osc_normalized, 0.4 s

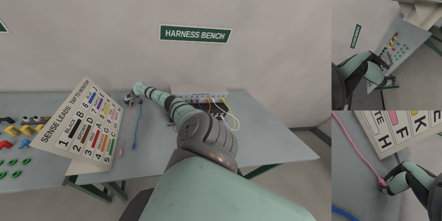R 594 -524 13, 20 -29 -94, 83 56 0, 8, tips 13 25 104, 13 53 105, 6 37 62. L 497 331 351, 18 18 -97, -72 70 -1, 15, tips 13 -20 104, 13 -59 105, 5 -36 62. Base. Head -61 42. Camera 72 -74 578, 31 -65 -69, -87 -48 7

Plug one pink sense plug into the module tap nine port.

[-0.001, 0.000, 0.057, 0.000, 0.000, 0.000, 0.98, 0.001, 0.017, 0.000, 0.006, -0.028, 0.001, 0.000, 0.000, 0.000, 0.000, 0.000, 0.000, 0.000, 0.000, 0.000, 0.62, 0.000, 0.000, 0.000, 0.000, 0.000, 0.000, 0.000, 0.000, 0.000, 0.000, 0.000, 0.000, 0.000, 0.000]
